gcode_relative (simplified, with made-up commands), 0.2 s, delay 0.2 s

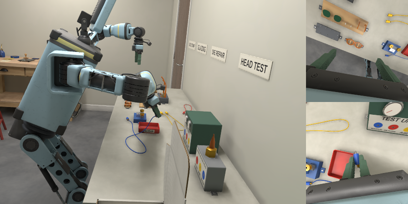R 495 -153 926, 48 12 -87, 24 -97 0, 13. L 467 397 1134, 0 0 -100, 0 -100 0, 110. Base. Camera 144 -1391 1367, 24 93 -28, 97 -23 8

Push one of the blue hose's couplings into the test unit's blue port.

T1 G91 G1 X22.9 Y-17.2 Z-25.1 A0.1 B0.2 C-7.6 S0.0
